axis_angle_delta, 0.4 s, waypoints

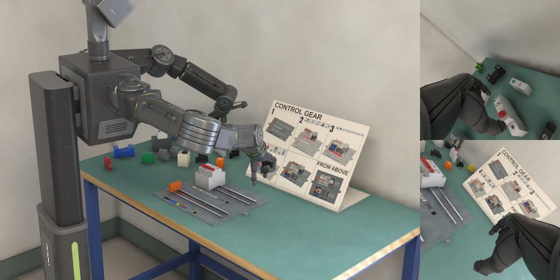R 431 -332 151, 0 0 -100, 90 44 0, 37, tips 13 5 104, 13 73 105, 5 36 62, -8 34 55, -17 33 50. L 632 238 91, 0 0 -100, -10 -99 0, 37, tips 13 -5 104, 13 -72 106, 5 -37 63, -9 -34 55, -18 -33 50. Base. Camera -639 -1828 973, 48 80 -35, 86 -51 -1

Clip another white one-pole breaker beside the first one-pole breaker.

right position: 0.0 0.0 0.0; rotation: -0.10 0.99 -0.05 0.1; gripper: 3.7; thumb: 0.0 0.0 0.0; index: 0.0 0.0 0.0; middle: 0.0 0.0 0.0; ring: 0.0 0.0 0.0; little: -0.1 0.0 -0.1
left position: 0.2 -0.1 -2.9; rotation: 0.88 0.44 0.16 0.4; gripper: 3.7; thumb: 0.0 0.0 0.0; index: 0.0 0.0 0.0; middle: 0.0 0.0 0.0; ring: 0.0 0.0 0.0; little: 0.0 0.0 0.0
base: 0.0 0.0 0.0
